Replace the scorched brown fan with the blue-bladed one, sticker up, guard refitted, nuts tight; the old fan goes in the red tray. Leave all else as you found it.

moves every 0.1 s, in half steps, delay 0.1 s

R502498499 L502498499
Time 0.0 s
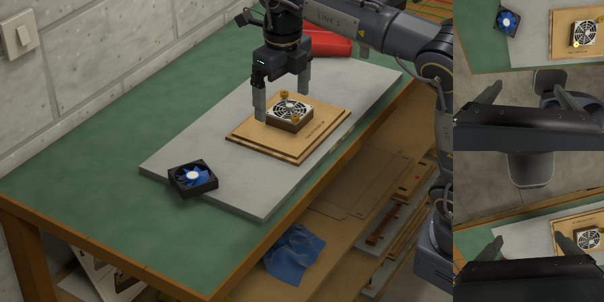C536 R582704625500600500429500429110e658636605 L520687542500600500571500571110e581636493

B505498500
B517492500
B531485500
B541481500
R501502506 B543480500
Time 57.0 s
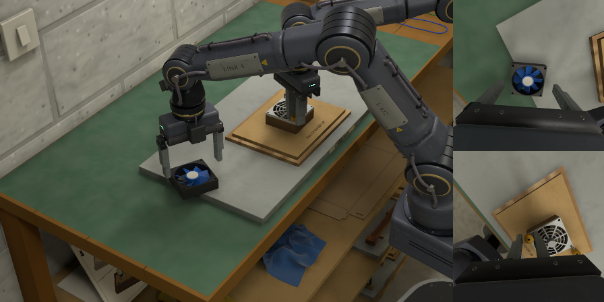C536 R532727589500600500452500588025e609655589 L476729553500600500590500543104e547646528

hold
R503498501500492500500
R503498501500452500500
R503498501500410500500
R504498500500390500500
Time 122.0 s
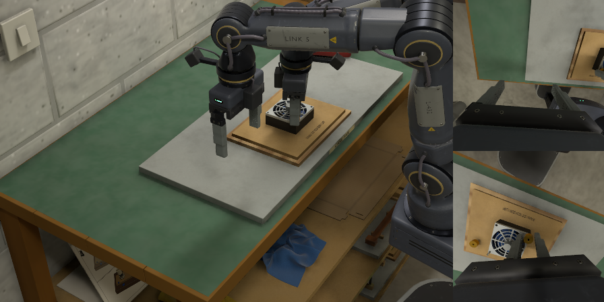C536 R532727589500600500494500400025e607655606 L500700534500600500558500581100e575636513

R503500501501384502500
R503498501500380500500
R503498501500384500500
R503498501500380500500
R503500498500384500500
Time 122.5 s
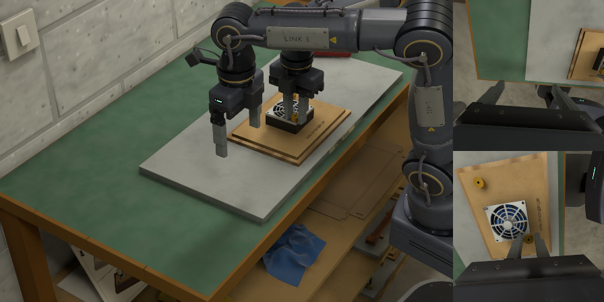C536 R532727589500600500583500445025e606657613 L500700534500600500558500581100e575636513

R502500499500384500500
R503498501500384500500
R503498501499382503500
R504498500499382503500
R504498500500382500500
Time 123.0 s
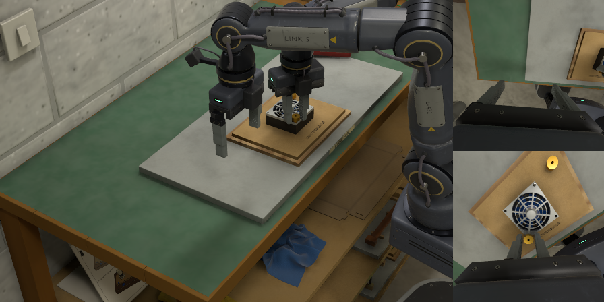C536 R532727589500600499590501544025e604660618 L500700534500600500558500581100e575636513

R502498499500380500500
R502500499500390500500
R503498501501428502500
R503498501501470502500
hold
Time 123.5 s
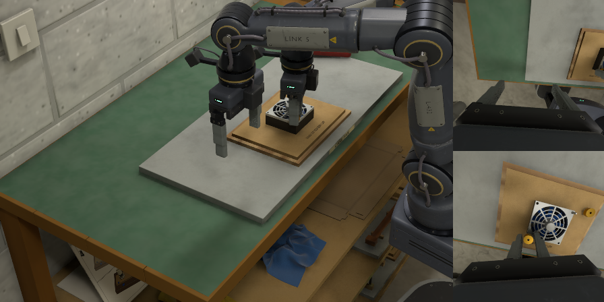C536 R532727589500600500527500596025e603663623 L500700534500600500558500581100e575636513

hold
R503498501500502500475
hold
hold
hold
hold
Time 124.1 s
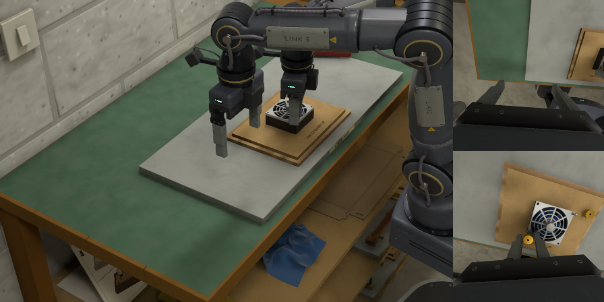C536 R532727589500600500527500596025e603663623 L500700534500600500558500581100e575636513

hold
R503500498500508500500
R503500498500546500500
R503500498500588500500
R503500498500612500500
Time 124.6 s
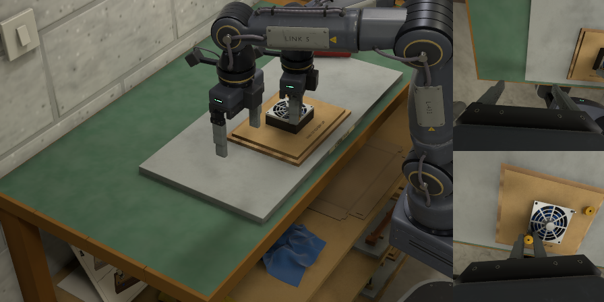C536 R532727589500600500538500592018e603663622 L500700534500600500558500581100e575636513

R503500498500618500500e504494486
R503500498498618501500
R502500499497618499500
R502500499499618498500
R502500499500616500500
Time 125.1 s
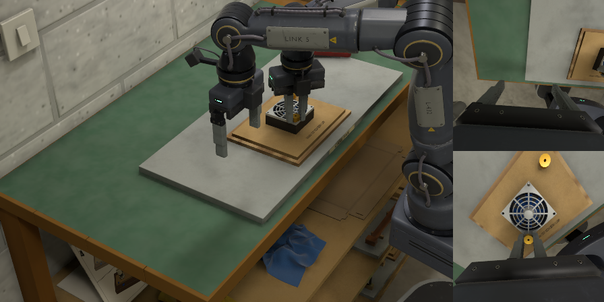C536 R532727589500600500599500515018e605660618 L500700534500600500558500581100e575636513

R502500499500620500500
R502500499500618500500
R502500499500620500500
R502500499500618500500
R502500499500616500500
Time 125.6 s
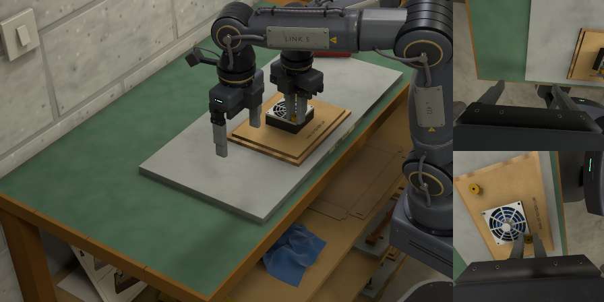C536 R532727589500600500562500422018e606657612 L500700534500600500558500581100e575636513

R502500499500618500500
R502500499500618500500
R502500499500620500500
R502500499500616500500
R502500499500616500500
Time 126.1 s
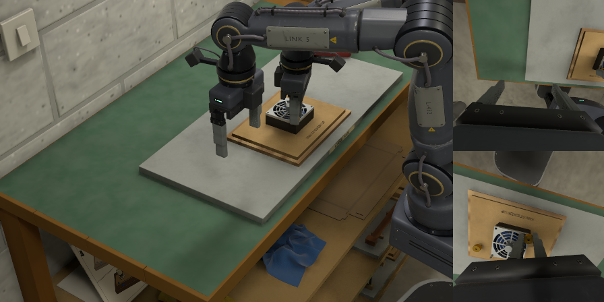C536 R532727589500600500463500407018e607655606 L500700534500600500558500581100e575636513

R503500501500616500500
R503500501500618500500
R503500501500620500500
R503500501500618500500
R503500501500616500500
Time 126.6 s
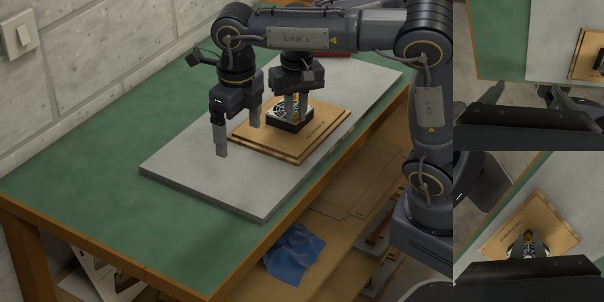C536 R532727589500600500401500485018e609654599 L500700534500600500558500581100e575636513

R503500501500618500500
R503500501500618500500
R503500501500610500500
R503500501500572500500
R503498501500528500500
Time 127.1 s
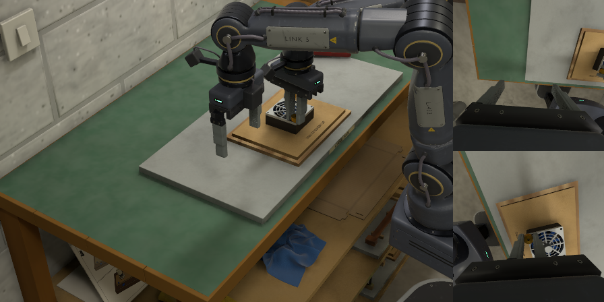C536 R532727589500600499436500577018e609655592 L500700534500600500558500581100e575636513

hold
hold
R503498501500500500510
R503498501500500500507
hold
hold
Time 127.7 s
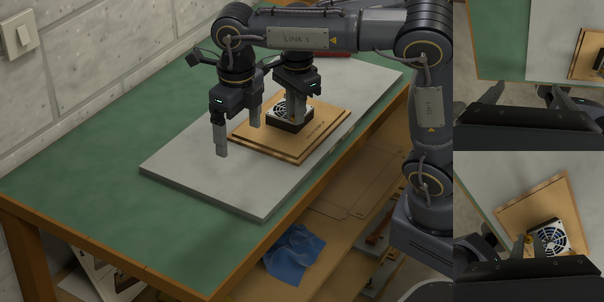C536 R532727589500600500446500584018e609655591 L500700534500600500558500581100e575636513

hold
R503500498
R503500498500492500500
R503500498500452500500
R503498501500410500500
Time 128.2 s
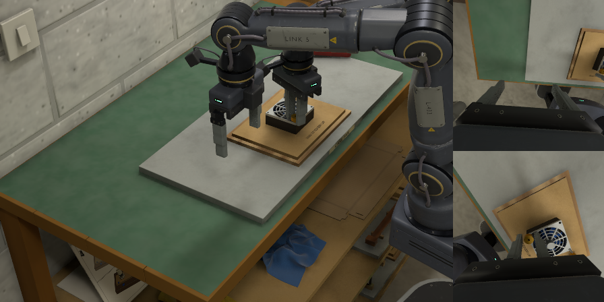C536 R532727589500600500442500582025e609655591 L500700534500600500558500581100e575636513

R501498502501386502500
R503498501501384502500
R504498500500384500500
R503498501500384500500
R502498499500380500500
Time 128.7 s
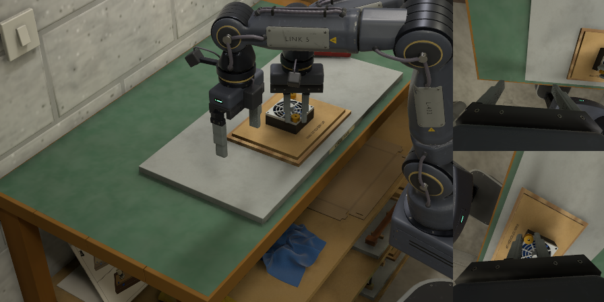C536 R532727589500600500400500496025e609654597 L500700534500600500558500581100e575636513

R503498501500380500500
R503498501500384500500
R503498501500382500500
R502498499501384502500
R503498498501382502500
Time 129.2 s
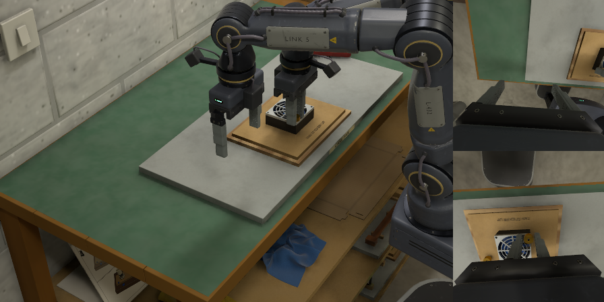C536 R532727589500600500454500411025e608655605 L500700534500600500558500581100e575636513

R504500500500382500500
R503498501500384500500
R503498501500384500500
R503498501500382500500
R503500501500382500500
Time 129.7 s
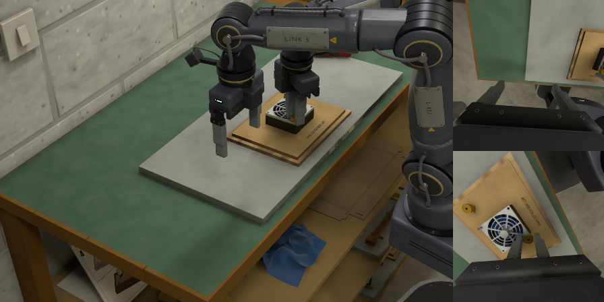C536 R532727589500600500553500415025e606657611 L500700534500600500558500581100e575636513

R503500501501382502500
R503500498501384502500
R503498498500382500500
R503498501500384500500
R501498502501382502500
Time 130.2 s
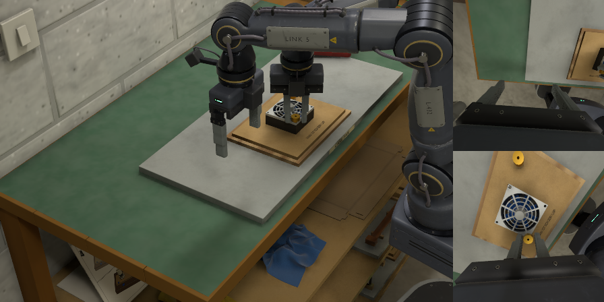C536 R532727589500600500600500504025e605659617 L500700534500600500558500581100e575636513

R503498501501382502500
R504498500500382500500
R503500501500380500500
R502500499500392500500
R503498501500430500500
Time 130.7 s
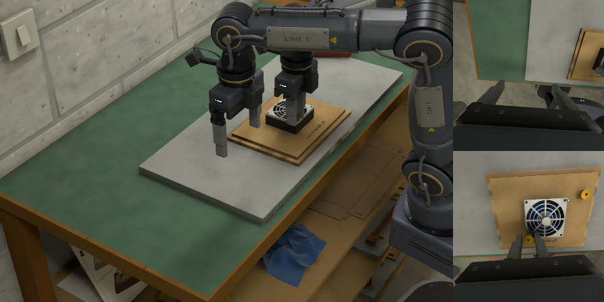C536 R532727589500600500547500588025e603663622 L500700534500600500558500581100e575636513

R503498501500470500500
hold
hold
R503498498500502500475
hold
hold
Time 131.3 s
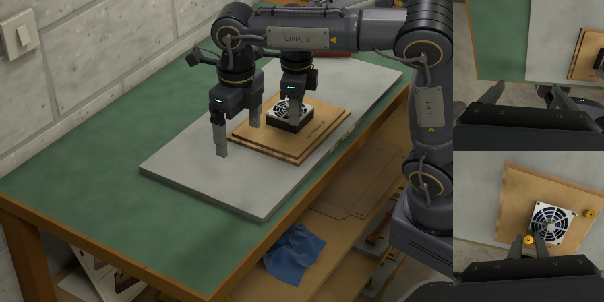C536 R532727589500600500526500596025e602664623 L500700534500600500558500581100e575636513

hold
hold
hold
R503498501499508503500
R503498501499546503500
R503498501500588500500
